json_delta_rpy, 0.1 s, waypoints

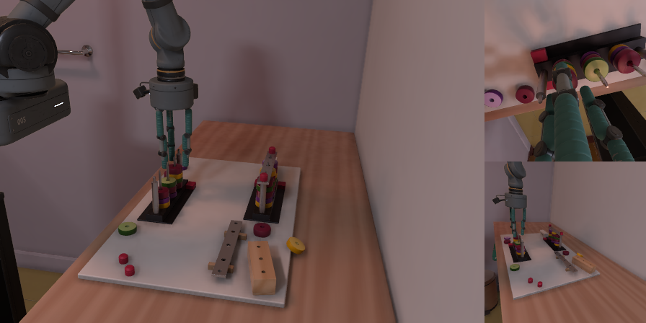R 401 184 105, 0 1 -100, 49 -87 -1, 42. Base. Camera 722 -754 504, -15 91 -38, 98 17 3

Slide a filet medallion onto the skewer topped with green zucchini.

{"arm": {"position": {"x": -2.9, "y": 7.0, "z": 38.4}, "rotation": {"roll": -0.1, "pitch": 0.3, "yaw": 0.0}, "grip": 0.35}}
